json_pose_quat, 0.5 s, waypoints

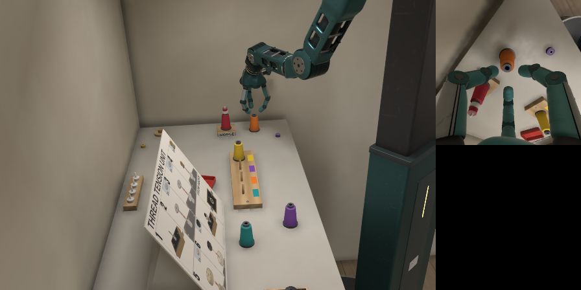R 559 -102 97, 0 1 -100, -90 44 1, 38, tips 0 -27 152, 24 14 153, -24 14 153. Base. Camera -592 1023 822, 68 -55 -48, -66 -75 -6
{"arm": {"position": [0.559, -0.102, 0.097], "rotation": [0.001, -0.529, 0.848, 0.005], "gripper": 0.038, "thumb": [0.000, -0.027, 0.152], "index": [0.024, 0.014, 0.153], "middle": [-0.024, 0.014, 0.153]}, "base": [0.000, 0.000, 0.000]}

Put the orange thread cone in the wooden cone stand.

{"arm": {"position": [0.561, -0.107, 0.045], "rotation": [0.000, -0.523, 0.853, 0.001], "index": [0.024, 0.013, 0.153], "middle": [-0.024, 0.013, 0.153]}}
